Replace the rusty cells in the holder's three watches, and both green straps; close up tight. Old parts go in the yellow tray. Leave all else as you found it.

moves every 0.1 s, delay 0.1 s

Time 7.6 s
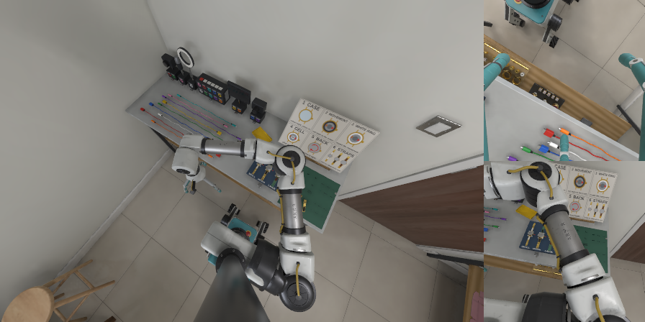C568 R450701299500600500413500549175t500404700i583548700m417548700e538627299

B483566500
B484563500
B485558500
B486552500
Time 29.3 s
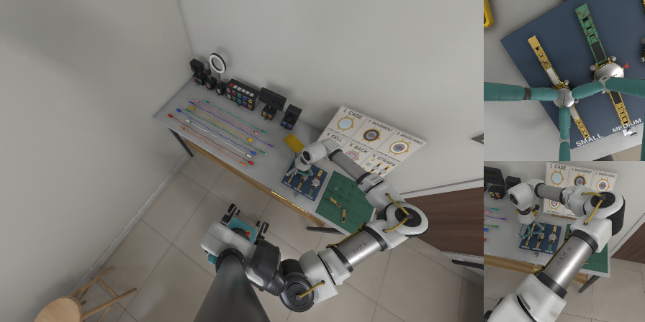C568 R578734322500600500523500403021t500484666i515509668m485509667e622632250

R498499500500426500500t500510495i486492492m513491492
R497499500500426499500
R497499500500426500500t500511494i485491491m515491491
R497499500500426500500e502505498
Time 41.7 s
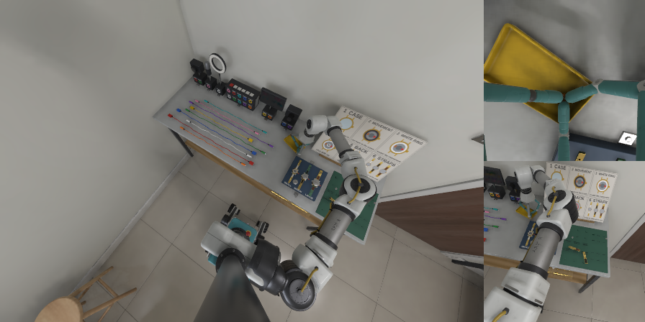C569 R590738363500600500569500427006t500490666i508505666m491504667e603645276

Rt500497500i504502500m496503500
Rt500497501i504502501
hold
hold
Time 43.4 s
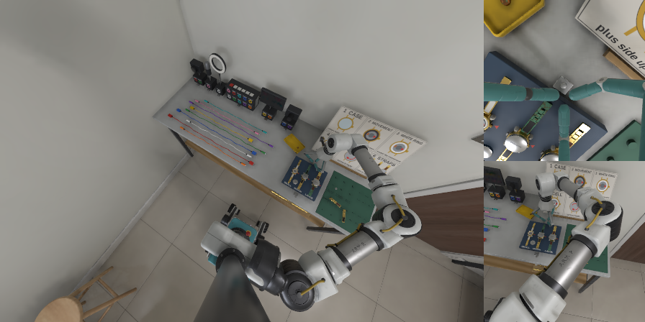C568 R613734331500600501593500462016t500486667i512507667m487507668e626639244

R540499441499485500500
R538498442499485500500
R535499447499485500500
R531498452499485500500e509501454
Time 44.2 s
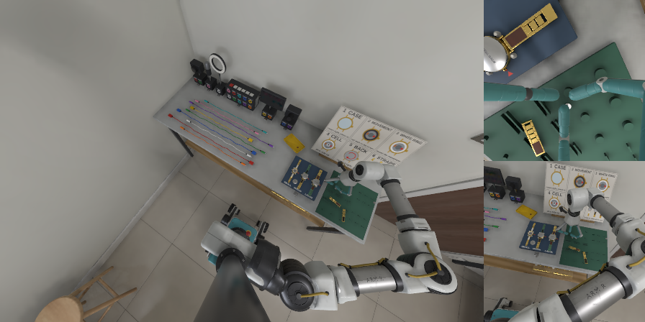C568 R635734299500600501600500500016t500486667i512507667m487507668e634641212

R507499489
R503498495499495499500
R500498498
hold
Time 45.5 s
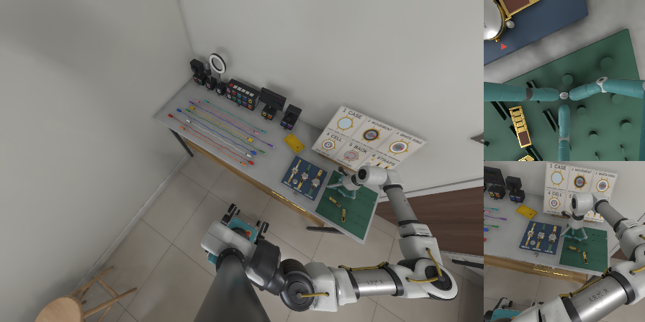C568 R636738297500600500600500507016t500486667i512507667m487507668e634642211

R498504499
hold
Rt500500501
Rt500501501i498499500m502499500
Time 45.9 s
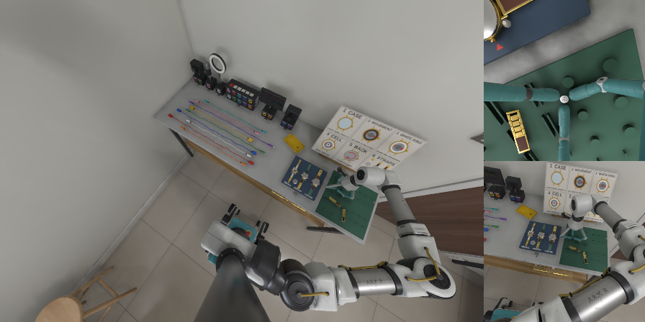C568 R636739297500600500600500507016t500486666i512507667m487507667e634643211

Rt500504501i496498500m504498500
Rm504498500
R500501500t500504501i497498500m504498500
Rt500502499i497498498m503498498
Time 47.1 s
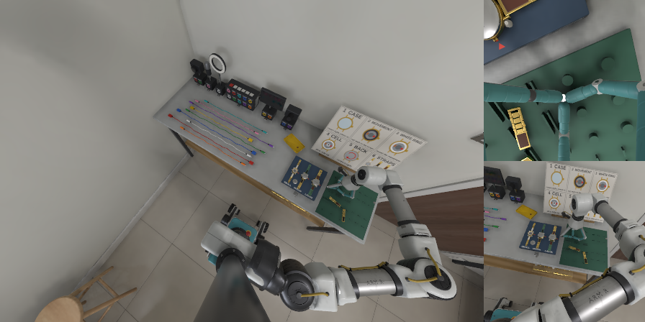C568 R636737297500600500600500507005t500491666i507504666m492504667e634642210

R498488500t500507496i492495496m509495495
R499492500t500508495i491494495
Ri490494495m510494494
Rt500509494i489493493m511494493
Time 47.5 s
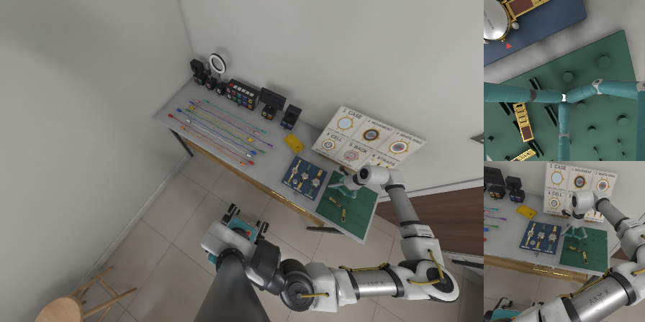C568 R636734297500600500600500507005t500491666i507504666m492504667e634641210

Rt500510494
Rt500509494
R496496501500501500500i490493494
R493492503500503500500
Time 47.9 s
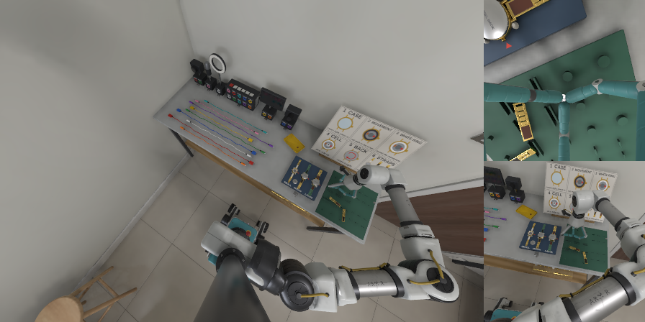C568 R636734297500600500600500507005t500491666i507504667m492504667e634641210

R485489506500504500500m511494494
R475489510500505500500
R464492515500505500500e498492517
R454495520500505500500
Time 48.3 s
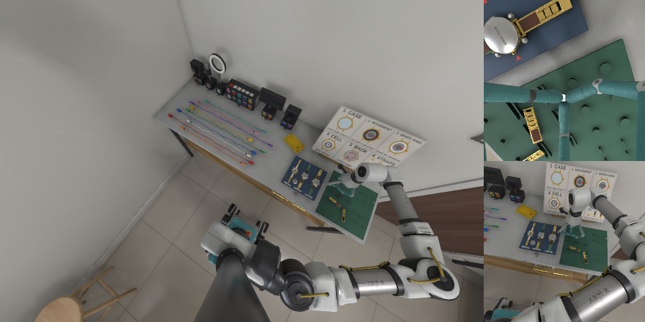C568 R630731300500600500600500502005t500491666i507504667m492504667e634640213

R445497525500504500500
R436498528500504500500
R431499530500505500500
R429499531500505500500e488494548
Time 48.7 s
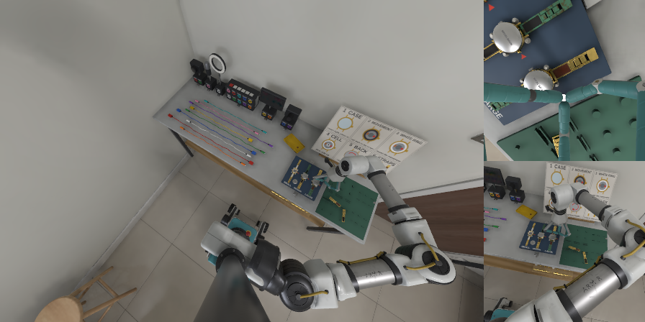C568 R610730309500600500600500497005t500491666i507504667m492504667e632637225

R432499529500505500500
R437498527501505500500
R444499523501505500500
R453500520501505501500
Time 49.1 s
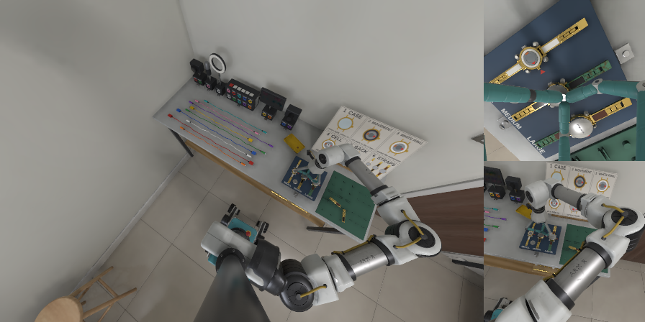C568 R589730318500600500600500491005t500491666i507504667m492504667e627635241

R464503515500504501500
R475507511500504501500
R485509506500503500500
R493509502
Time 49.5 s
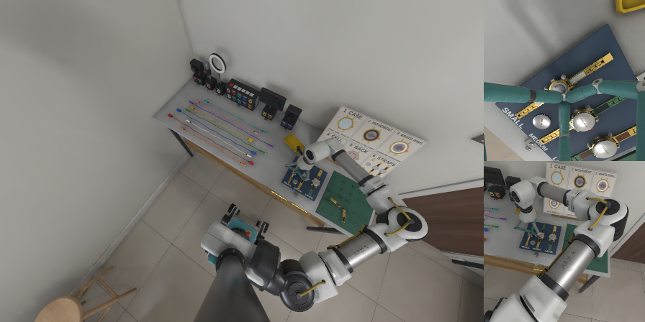C568 R579733322500600500599500486005t500491666i507504667m492504667e624636248

R497506500
R498504499
Rt500504497i495496497m505497497
Rt500500501i499500500m501500500
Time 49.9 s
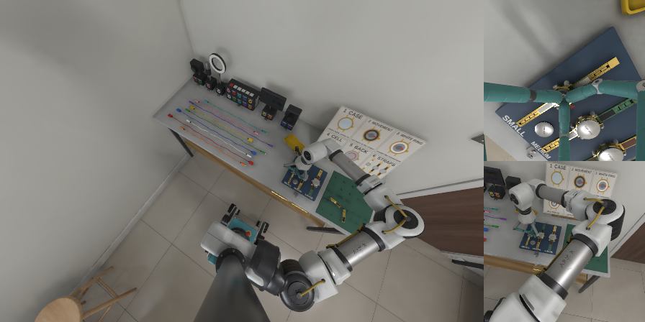C568 R579734323500600500599500485005t500491666i507504667m492504667e623637249

Rt500499500i501500500m499500500
R499499500t500498500i502501500m498501500
Rt500497500i503502500m497501500
Ri503502500m497502500
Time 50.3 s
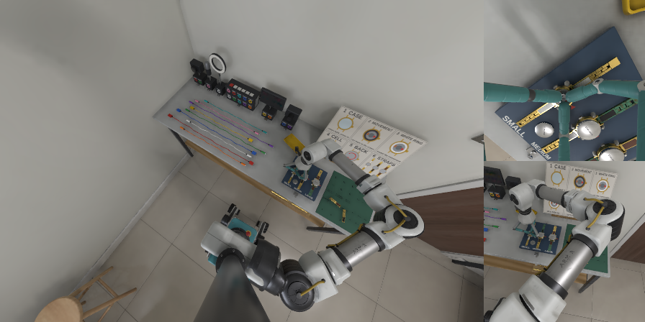C568 R579734323500600500599500485009t500489666i509505667m490505667e623637249

Rt500498501i503502500
hold
R499498499
R499495499e500496499
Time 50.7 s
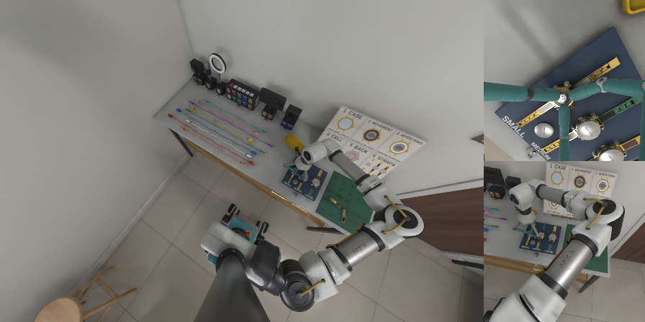C568 R579734323500600500599500485014t500487667i512507667m489507667e623637249

R499490499
R499484500
R499484500
R499488500
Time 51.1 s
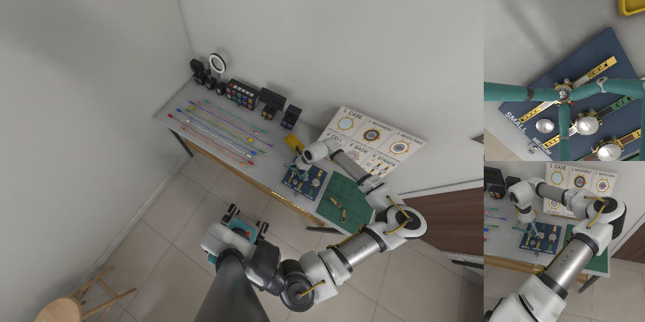C568 R579730322500600500599500485014t500487667i512507667m489507667e623634248

hold
hold
hold
R498499493t500497500i502501500m497502500
R497499486t500491500i507504500m492505500
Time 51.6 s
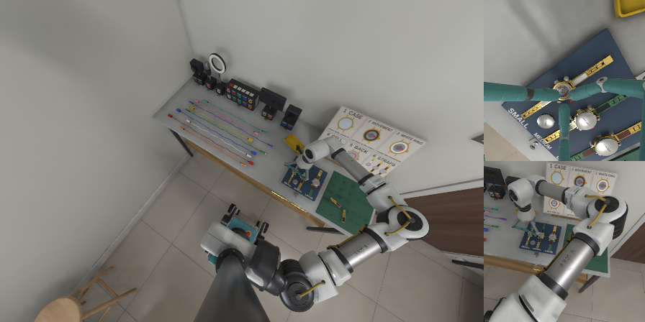C568 R579729322500600500599500485014t500487667i512507667m488507667e623634248

R496499476
R495499470
R495501466
R495503466
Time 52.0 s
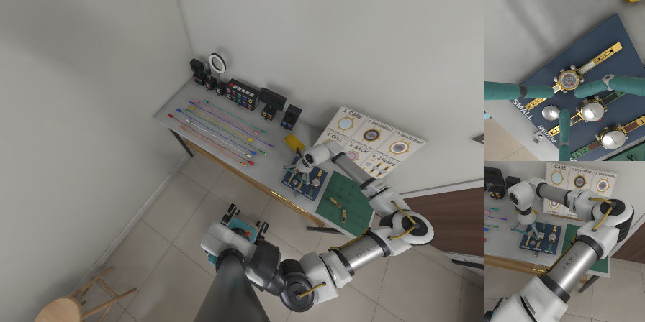C568 R578729315500600500599500486031t500478667i519511667m481511667e626633242

R496507473
R497509482
R498508491
hold
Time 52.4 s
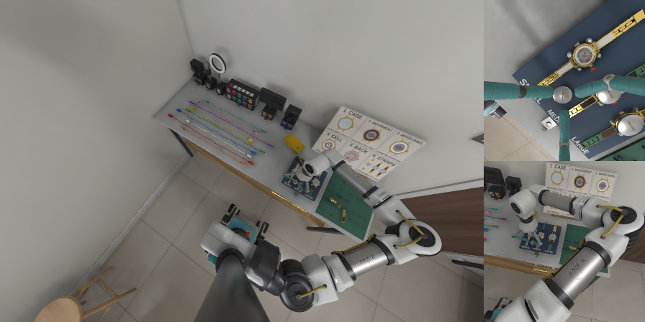C568 R577732306500600500599500485032t500478667i519511667m481511667e628635237

hold
hold
R499503500e500500500
R498507500e500501501
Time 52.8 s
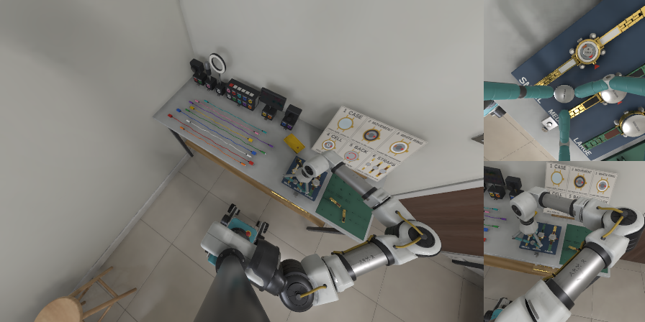C568 R577733306500600500599500485032t500478667i519511667m481511667e628635238

R498509500
R498508500
R499506500
hold
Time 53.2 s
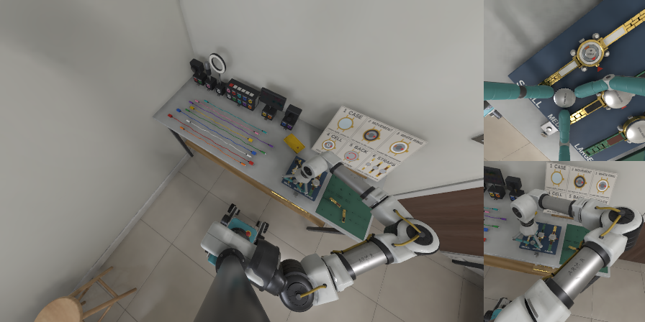C568 R577736306500600500599500486031t500478667i519511667m481511666e628636239

Rm500500501
Rt500499501
Rt500504501i496498501m503498502
hold
R499502500t500505500i496498500m503498501
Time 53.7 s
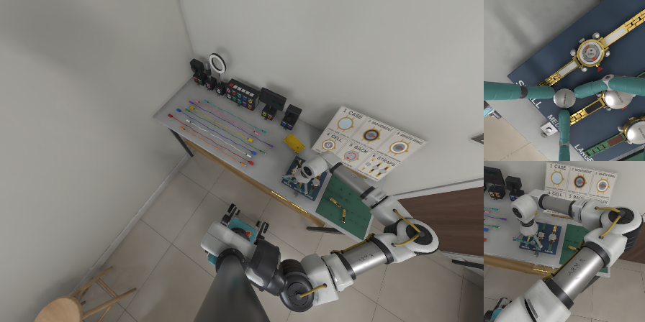C568 R577736306500600500599500485027t500481668i516510668m481511666e628636239

Rt500503500i497498500m504498501
Rt500500499i500500499
Rt500501500i499499499m500499500
Rt500504498i494497497m504498498
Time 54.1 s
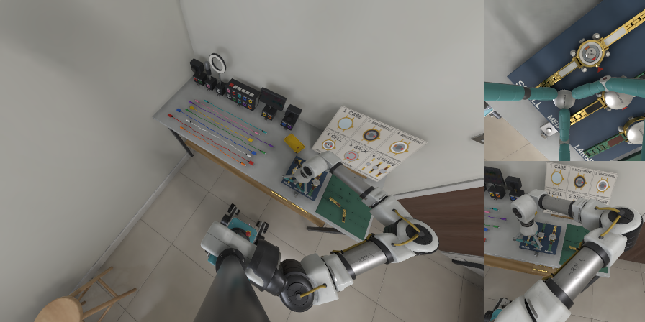C568 R577736306500600500599500486022t500484666i515509667m483510666e628636239

hold
R499500499i495497498
R499498499
R499495499
R499492499
R499489499
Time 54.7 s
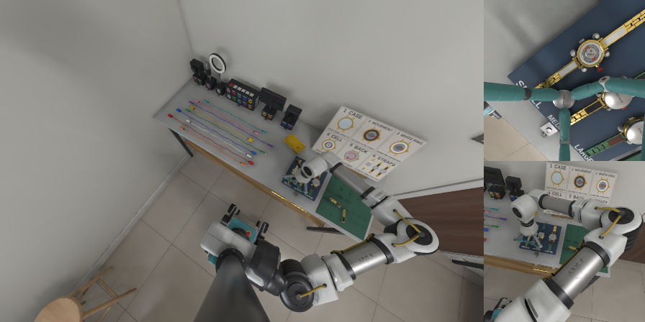C568 R577735306500600500599500485022t500484666i514508667m483510667e628635238

R499487500m505496498
R499488500t500504498i495497498m505496497
Rt500505498i495497498m506495497
Rt500506497i496497498m506494496
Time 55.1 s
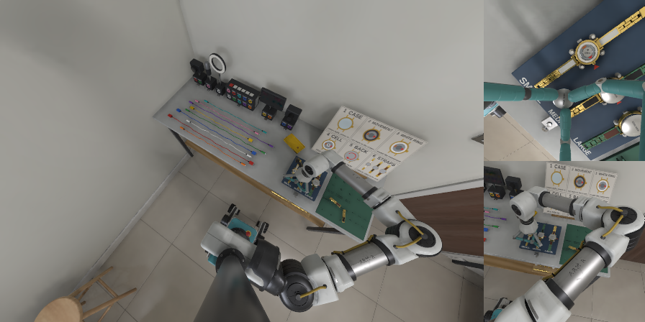C568 R577732306500600500599500485017t500484666i509506665m484511667e628634238

Rt500504499i500499500m504495498
Rt500496503i505503503m498501503
hold
hold
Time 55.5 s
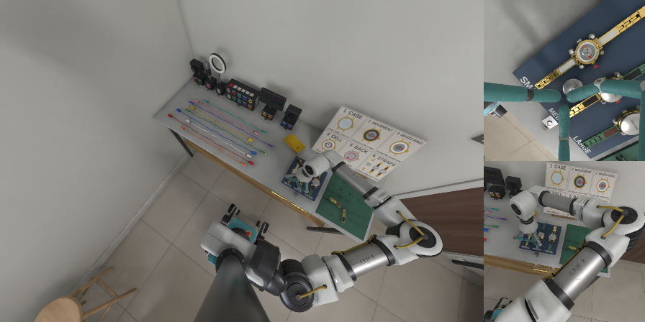C568 R577732306500600500599500485016t500485667i512507667m487507666e628634237

hold
hold
R499501499t500497500i503502500m498502500
R499503499t500493500i507504500m494504500
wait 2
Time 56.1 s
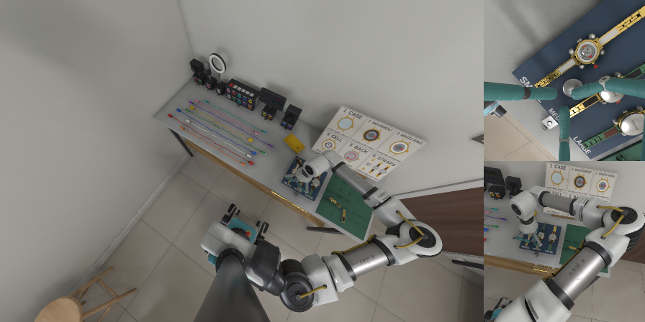C568 R577732306500600500599500486027t500480667i517510667m483510667e628634238

R498500500
hold
hold
hold
R501495503500501500500
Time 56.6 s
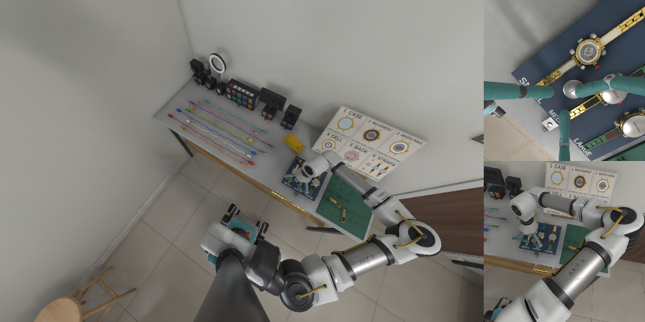C568 R577733306500600500599500485032t500478667i520511667m481511667e628635238

R503493506500502500500
R505496508500503500500
R505501508500503499500
R504503505
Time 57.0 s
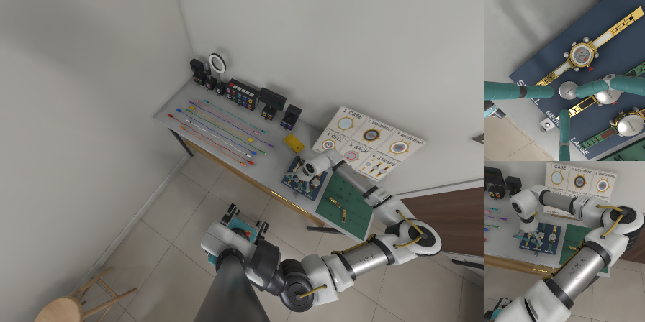C568 R579732309500600500598500482032t500478667i520511667m481511667e628634238

hold
hold
R499499500
hold
hold
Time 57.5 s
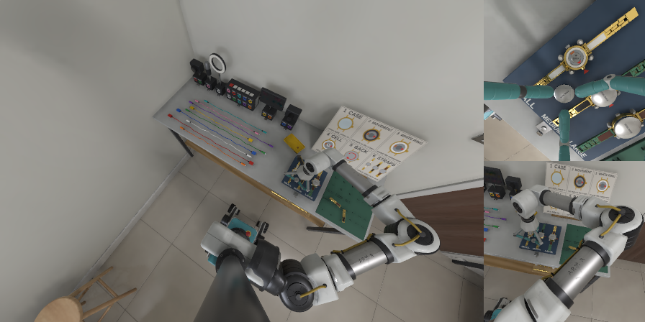C568 R579733309500600500598500482032t500478667i520511667m481511667e628635239

hold
R498503500
R498507500
R499509500
R499508499
R499505499
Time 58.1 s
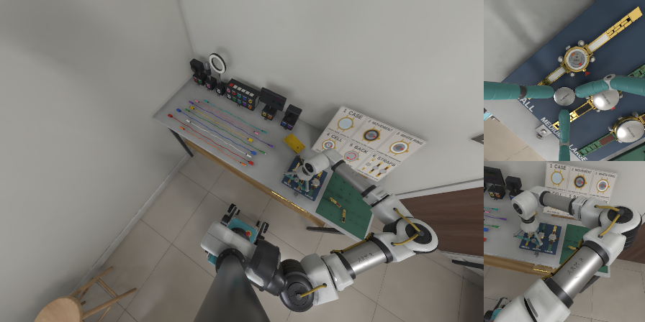C568 R579735309500600500598500482032t500478667i520511667m481511667e627636239

R498503499
Rm500500501
Rt500505500i496498500m503498501
R499501500
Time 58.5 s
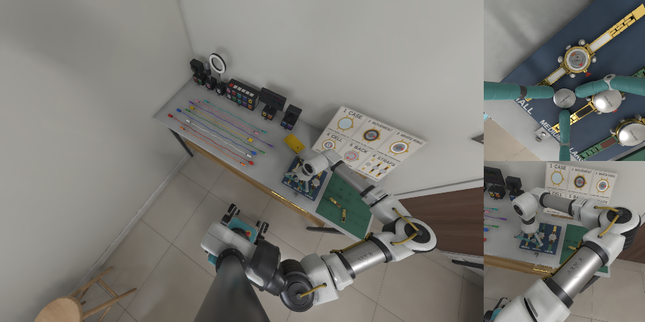C568 R579736309501600500598499482030t500479667i519511667m481511666e628636240

Rt500505500i496498500
Ri496498500m503497501
Rt500499500i501500500
Rt500499500m503498501
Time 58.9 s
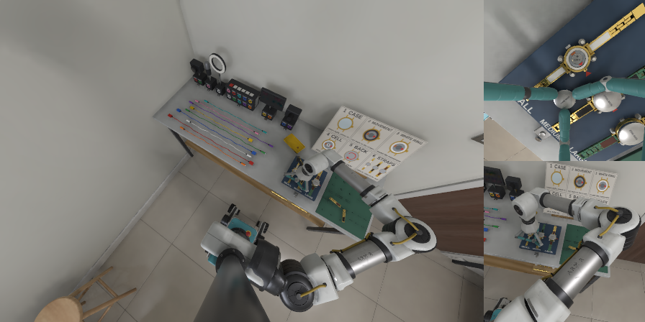C568 R579736309501600500598499482024t500483667i516510667m484509666e628636240

Rt500503499i498498499m501500500
Rt500506498i494496498m503498499
R499500500t500505498
R499498500i495497498
R499495500m504498498
R498493499m505497497
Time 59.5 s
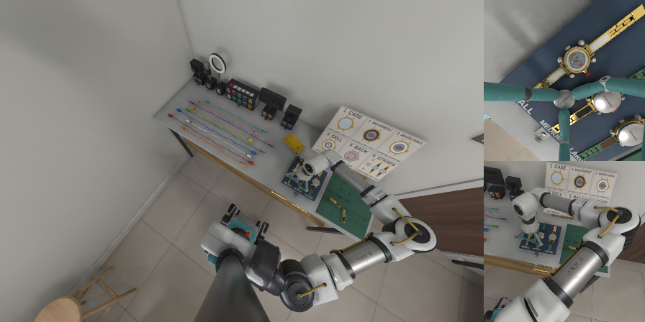C568 R579736309500600500598500482022t500485666i515509667m483510667e628636240

R498489499i495497498m506497497
R498487499t500504498i494497497m507496496
R499488500t500505498i493497496
R499492500i492496496m508495496
